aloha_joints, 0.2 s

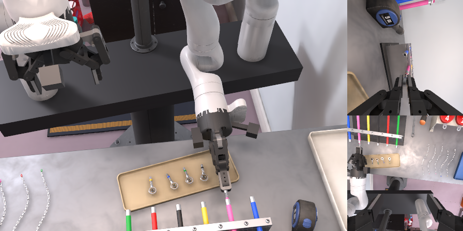R joints -10 14 -44 74 10 95 148, 421 -185 1155, 0 0 -100, 0 -100 0, 85. L joints 46 59 -9 136 -45 -97 -88, 534 71 898, 98 -11 -14, 13 -12 98, 9. Camera 836 -104 1609, -56 13 -82, 23 97 -1
[0.799, 1.029, -0.154, 2.365, -0.781, -1.698, -1.540, 0.10, -0.181, 0.251, -0.765, 1.295, 0.173, 1.661, 2.590, 1.00]

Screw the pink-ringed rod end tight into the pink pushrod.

[0.979, 1.029, 0.080, 2.372, -0.788, -1.568, -1.386, 0.10, -0.180, 0.253, -0.764, 1.293, 0.175, 1.663, 2.590, 1.00]
